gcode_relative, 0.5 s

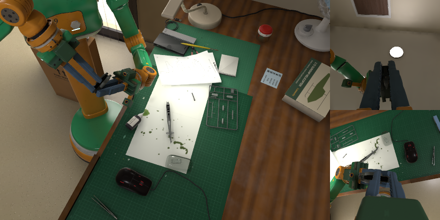R 431 23 357, 30 40 -87, 47 -85 -23, 16. L 426 27 312, 39 -75 54, 88 47 2, 12. Camera 875 7 898, -47 23 -85, 41 91 2

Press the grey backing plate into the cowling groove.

T1 G91 G1 X-0.6 Y1.9 Z-3.3
T2 G91 G1 X-0.2 Y0.4 Z0.4 A0.0 B0.0 C0.0 S9.2
